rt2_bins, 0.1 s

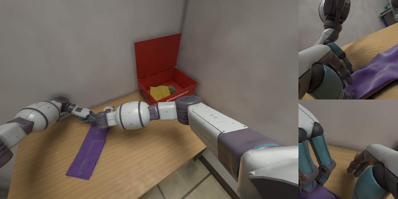R 677 168 830, 18 11 -98, 97 -19 15, 89, tips 21 3 153, 30 113 155, 6 113 154. L 660 269 831, -15 -42 -89, 31 84 -45, 17, tips 21 -39 153, 30 -76 155, 6 -77 155. Base. Head -12 45. Camera 115 -17 1545, 69 -15 -71, -21 -98 0

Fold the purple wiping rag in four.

0 127 128 134 128 128 128 62 128 128 128 128 128 128 128 128 128 127 128 134 128 128 130 216 128 128 128 128 128 128 128 128 128 128 128 128 128 128
